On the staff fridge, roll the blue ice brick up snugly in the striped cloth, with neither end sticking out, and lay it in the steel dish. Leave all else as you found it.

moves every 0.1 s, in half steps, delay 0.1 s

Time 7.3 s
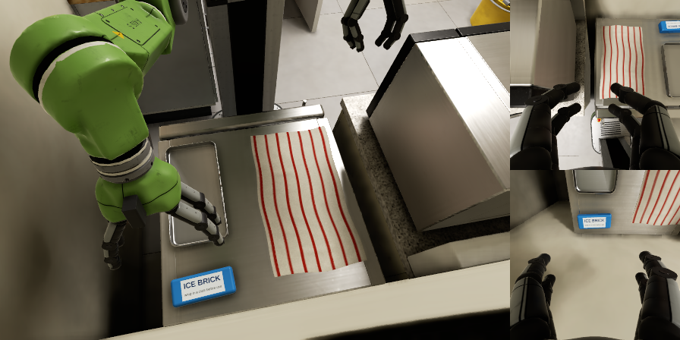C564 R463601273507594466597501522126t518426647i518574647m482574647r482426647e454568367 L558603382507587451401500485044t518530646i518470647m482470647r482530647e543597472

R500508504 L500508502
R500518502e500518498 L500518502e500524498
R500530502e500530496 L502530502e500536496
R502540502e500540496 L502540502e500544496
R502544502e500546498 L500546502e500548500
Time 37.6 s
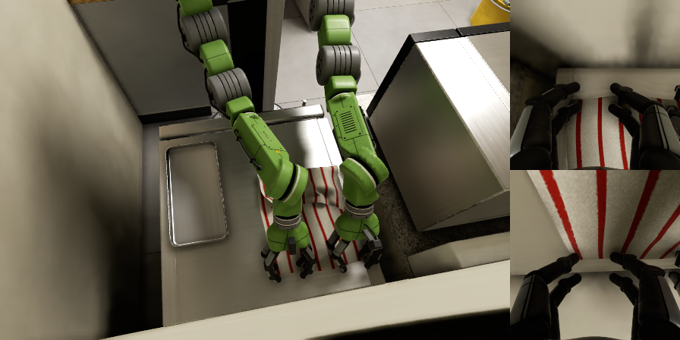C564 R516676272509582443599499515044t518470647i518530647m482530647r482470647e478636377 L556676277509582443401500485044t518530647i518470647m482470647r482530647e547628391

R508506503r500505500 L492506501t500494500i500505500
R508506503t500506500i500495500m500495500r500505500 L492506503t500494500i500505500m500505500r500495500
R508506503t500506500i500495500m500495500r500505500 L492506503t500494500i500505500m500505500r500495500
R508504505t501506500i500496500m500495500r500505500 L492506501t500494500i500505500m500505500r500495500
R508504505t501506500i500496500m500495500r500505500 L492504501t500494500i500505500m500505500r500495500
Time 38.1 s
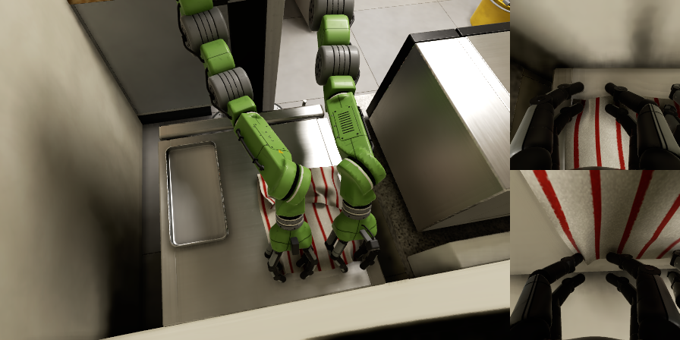C564 R518676271509582443599500515032t518476647i518524646m482524647r482477647e479635376 L554676277509581443401500485028t518521647i518476647m482475647r482524646e547628390

R508506505500500500500t501506500i500496500m500495500r500505500 L492504503t500494500i500505500m500505500r500496500
R508506505t500506500i500496500m500495500r500505500 L492504503t500494500i500505500m500505500r500496500
R508506505t500506499i500496500m500495500r500505500 L492504503t500494500i500505500m500505500r500496500
R508506505t500506499i500496500m500495500r500505500 L492504503t500494500i500505500m500505500r500496500
R506506505t501506500i500496501m500495500r500505500 L492504503t500494500i500505500m500505500r500496500
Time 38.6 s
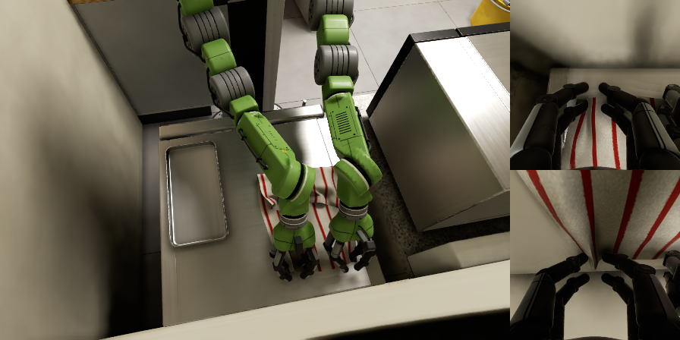C564 R519676272508582443599500515018t518484647i518518646m482517647r482484647e480635376 L552676277509582443401500485012t518511647i518484647m482480646r482517646e546627390

R506504505i500496501m500495500r500505500 L494504503t500494500i500505500m500505500r500496500
R506504505t500505500i500496501m500495500r500505500 L494504503t500494499i500505500m500505500r500496500
Rt500506500i500495500m500495500r500505500 L494504503t500494499i500505500m500505500r500496500
R503504506t500506500i500495500m500495500r500506500 Lt500496500i500506500m500505500r500496500
Rt500505500i500495500m500495500r500506500 L495504506i500506499m500505500r500496500
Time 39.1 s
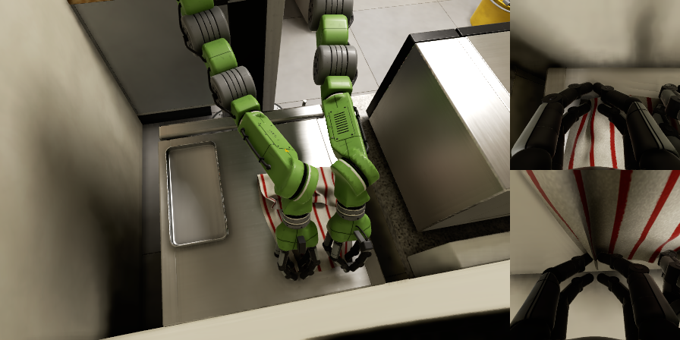C564 R521676272509582443599500515004t518492647i518511647m482510647r482491647e481635376 L551676277509582443401500485000t518503647i518489647m482486646r482512646e545627390

R499504508t500506500i500495500m500495500r500506500 L495504508i500508499m500505500r500496500
Rt500507499i500494499m500494499r500506499 L497502508i500509499m500505500r500495500
R499504508t500503499i500497499m500493499r500506499 L497502508m500505500r500495500
R499504508t501516492i500479490m500480490r500520489 L499500506i500509498m500505500r500495500
R499500506t501527483i500463477m500464476r500536475 L499500506t500496498m500506499r500494499
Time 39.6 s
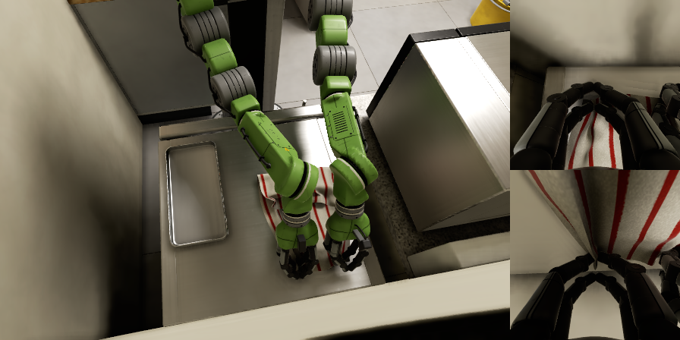C564 R521676273509582443599500515000t518494649i518510648m482507648r482494648e481635377 L550676277509581443401500485000t518504648i518492649m482491647r482507647e545628391

R499496506t500536474i500453463m500455461r500546460 L499496508m500508499r500493499
R499488508m500455463r500545462 L497488508t500493497i500511495m500508497r500493497
R499478510t500530480i500459472m500461471r500539471 L497478510t500482491i500526486m500522488r500478488
R497470512t500524486i500467480m500469480r500532479 L499468512t500472482i500540472m500537475r500463474
R497466514t500519490i500474487m500476486r500525486 L499466514t500465474i500549459m500546463r500454462
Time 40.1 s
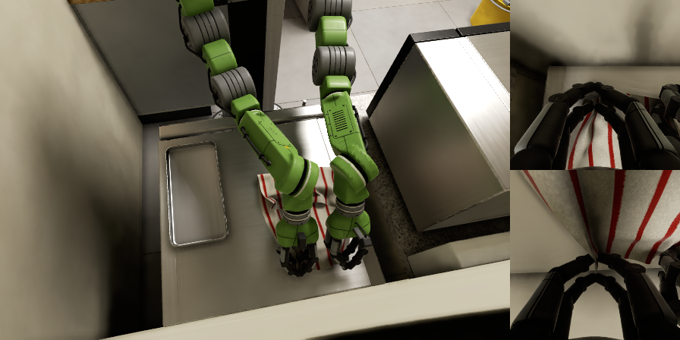C564 R521674274509582444599500515000t518496648i518509647m482505647r482496647e481636378 L550674278508582443401500485000t518504648i518493649m482492648r482507648e545629392

R499468512 L499466512m500546463
R499478508 L499480508
hold
L500498502t500467476
hold
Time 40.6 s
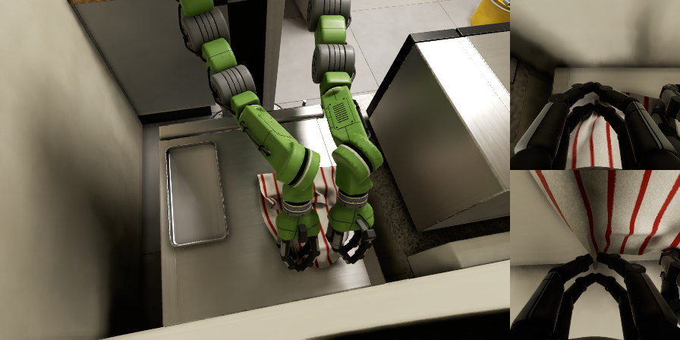C564 R521668276509582443599500515000t518495648i518509647m482505647r482495648e481635378 L550668280508582443401500485000t518502647i518493649m482492647r482506647e545629393

hold
hold
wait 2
R498476516 L498476516
R495452532 L495450532
R493428550t500521489i500472485m500473485r500527484 L493428550
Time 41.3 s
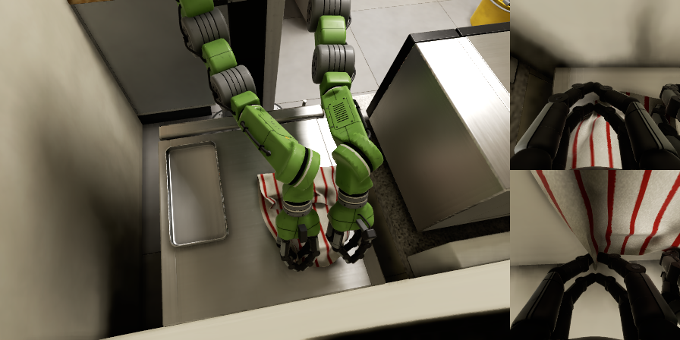C564 R521667277509582444599500515000t518495648i518509647m482505647r482495648e481636379 L550666281509582443401500485000t518502647i518493649m482492647r482506647e545629393

R490416561t500524486i500467481m500469481r500532480 L492416562
R489414571t500527484i500463477m500465477r500535476 L489416571
R490424581t500529481i500460473m500462472r500539471 L488424579
R489440591t500532478i500457469m500459468r500542467 L485440591
R486456599t500534475i500454464m500456463r500545462 L484454601
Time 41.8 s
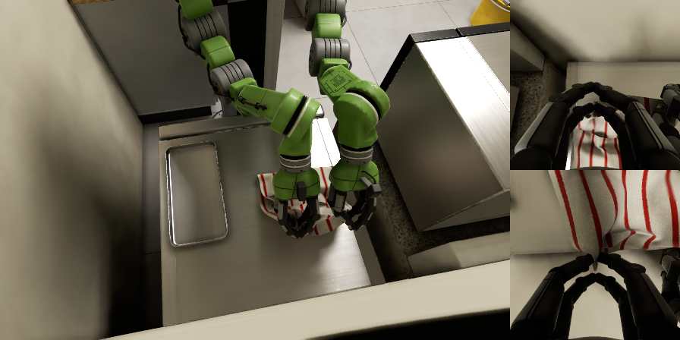C564 R518646293509581443599499515000t518496648i518509647m482505647r482496647e480637386 L548646297508581442401500485000t518502647i518493649m482492647r482506647e544631402

R486470605 L483470607
R483480609 L483482609m500545464
R483498611 L483500609
R485518609 L483516607
R486538603 L484536601
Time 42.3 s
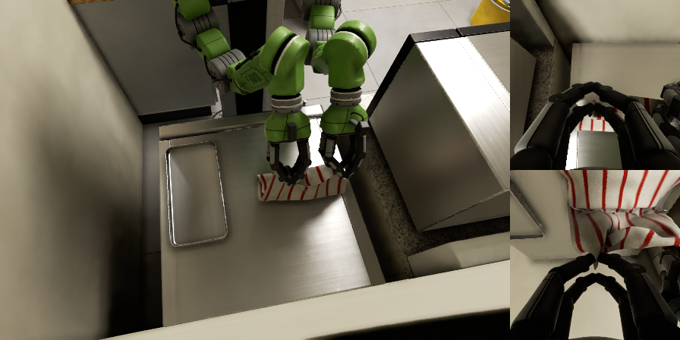C564 R514639320509581442599499515000t518496647i518509647m482505647r482496647e476643401 L543640325508581442401500485000t518502647i518493649m482492647r482506647e542639420

R487552595e458534582 L485552595e499526546
R488570583 L488570585e503548591
R489582571 L489582573
R493586554 L491588555
R494584538t501532478i500456468m500458467r500542466 L494584538
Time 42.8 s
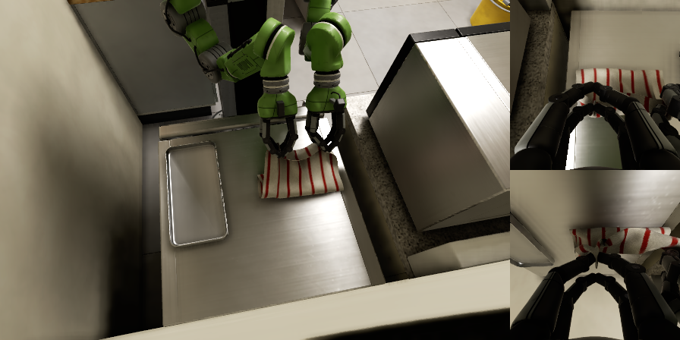C564 R510655344509582443599499515000t518496647i518509647m482505647r482496647e466655421 L540655348509581442401500485000t518502647i518493649m482492647r482506647e542652444

R496574524t501526484i500463477m500465476r500535475 L498574524
R496556518t500521489i500471485m500473484r500528484 L498556518
R496542516t500518490i500474487m500476486r500525486 L496542516
R498534516 L496534516
R499520510 L499518510
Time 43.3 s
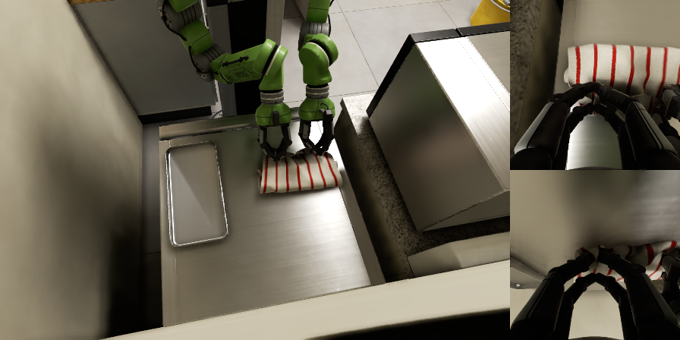C564 R509672350509582443599500515000t518495648i518509647m482505647r482496648e458664430 L539672355508582443401500485000t518502647i518493649m482492647r482506647e544659456

L499506506
hold
hold
hold
hold
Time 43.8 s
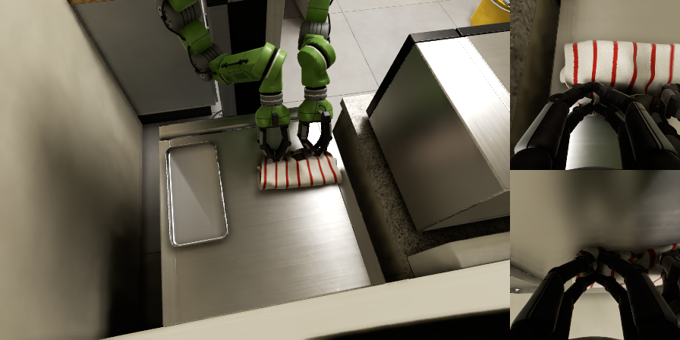C564 R509675351509582443599500515000t518495648i518509647m482505647r482496648e457665432 L539675356509582443401500485000t518502647i518493649m482492647r482506647e544660458

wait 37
R498500504t501517490i500476487m500477487r500523486 L500500502t500469477i500547462m500543466r500458466
R496500504t500505495i500488493m500491493r500510493 L504500504t500485488i500529479m500526482r500475482
R492498503t500489498i500506498m500509498r500490498 L507498507t500509498i500499495m500499496r500503497
R487496505t500482499i500515499m500518499r500481499 L509496507t500519500i500483498m500484500r500517500
R485492505t501481500i500517501m500517501 L509492507t500519501i500482500m500482501r500520501
R487486505t500497501i500504501m500503501r500496501 L511488509m500483502
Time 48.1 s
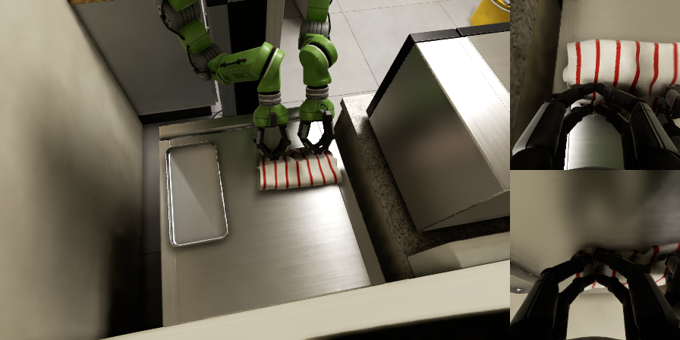C564 R508675352509582444599500515010t518486646i518513645m482512645r482489646e456665432 L540674357508582443401500485002t518510645i518492645m482490645r482509645e544660459

R491476505504504500500t500500501i500501501m500502501r500498501 L511478513m500493500r500507500
R497466506508510501500t500497500i500504500m500505500r500495500 L514468517m500499500r500501500
R506462501514518501500t500489500i500511500m500513500r500487500 L523458532502500500500t500506500i500493500m500496500r500504500
R512462497516524500500t500484500i500516500m500517500r500483500 L533454548504500500500t500506500m500495500r500505500
R513472495515530495500t500483500i500518500m500518500r500481500 L546460561506500501500
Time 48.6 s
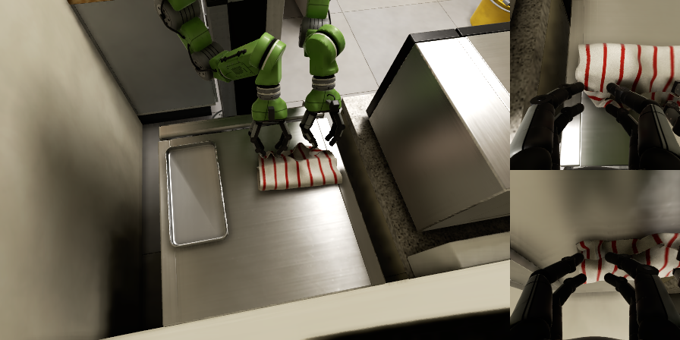C564 R506668353505585448600499508034t518475647i518524647m482524647r482476647e460661429 L544668361508582443401500485034t518525647i518476647m482475647r482525647e545658461

R513484493511532491500t500482500i500519500m500519500r500481500 L554470568508500501500
R513492491511534491500t500482500i500519500m500519500r500481500 L552476567510500501500
R513496489511534491500t500484500i500517500m500517500r500484500 L546480561508500501500
R513496487509534491500e520468478 L535486548506500499500e494492518
R513498487509534491500 L525490533506498499500
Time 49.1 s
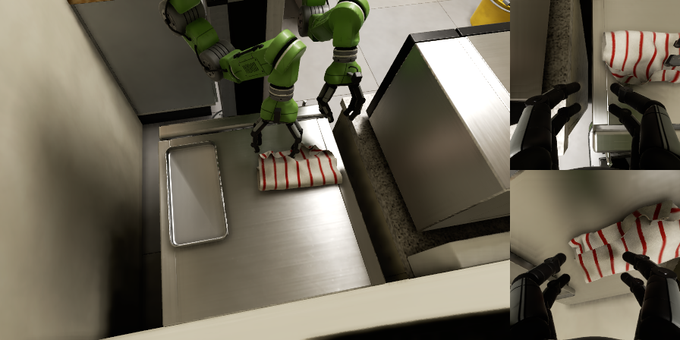C564 R510664350496591458597494478088t518447647i518551647m482552647r482448647e468653420 L557660377507585448401499486044t518530647i518470647m482470646r482530647e544653470

R513498487509534491500 L512494517
R515500487511534491500
R515498487511532491500
R515498487509532491500
R513496487509534491500
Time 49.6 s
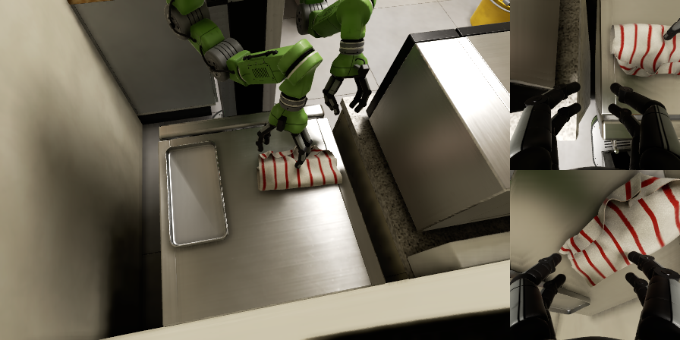C564 R514664347492595469585490448098t518443647i518557647m482557647r482444647e474645413 L560659382508586450401500485044t518530647i518470647m482470646r482530647e543653472

R513496487509534491500
R515498487509532491500
R516498485509532491500
R514498485509534491500
R513498487509534491500
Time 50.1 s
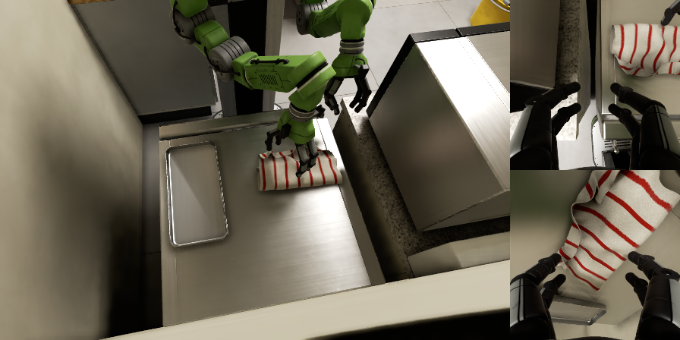C564 R518664343491598480563490423098t518443647i518557647m482557647r482444647e478638407 L560659382508586450401500485044t518530647i518470647m482470646r482530647e543653472

R513498487509534491500
R513496487509534491500
R513496487509532489500
R513498487509532489500
R513498487509532491500
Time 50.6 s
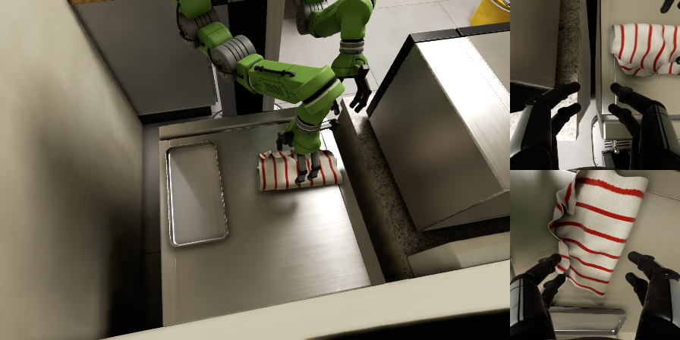C564 R523664339495600492535494407098t518443647i518557647m482557647r482444647e481632400 L560659382508586450401500485044t518530647i518470647m482470646r482530647e543653472

R511498489509530493500
R509498493507522495500
R504498496503514494500
R500498498500508496500
hold
